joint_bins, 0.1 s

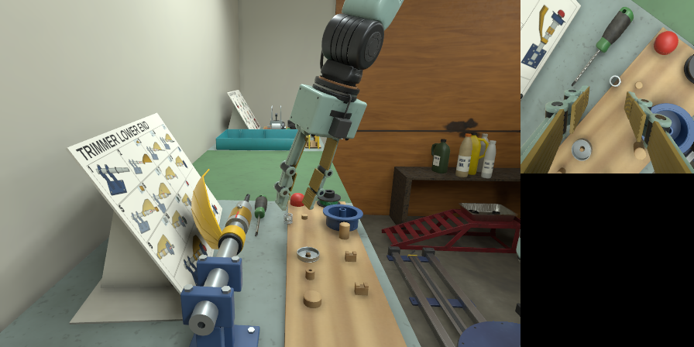R joints -19 41 110 -36 19 110, 813 202 86, 28 -10 -95, -82 -54 -18, 63. Torso joints 147. Base. Camera 833 904 347, 9 -96 -28, -100 -9 -1

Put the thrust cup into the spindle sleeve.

122 128 131 100 131 153 91 128 128 128 128
